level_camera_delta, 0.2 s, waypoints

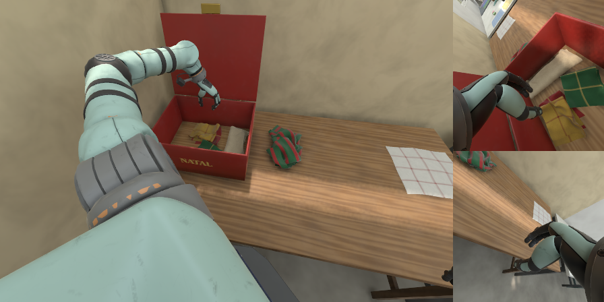R 452 490 19, 0 100 0, 53 0 85, 40, tips 12 13 104, 18 65 105, 3 65 105. L -92 458 630, -23 97 5, -97 -24 10, 34, tips 13 -16 104, 18 -64 105, 4 -62 105. Base. Head 54 49. Camera 1475, -2 77 64, 100 3 0

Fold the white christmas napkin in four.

R511499514500495500499t500500500i500500500m500500500 L536480477499500499505t500503500i500498500m500496500 B500500500 E500500
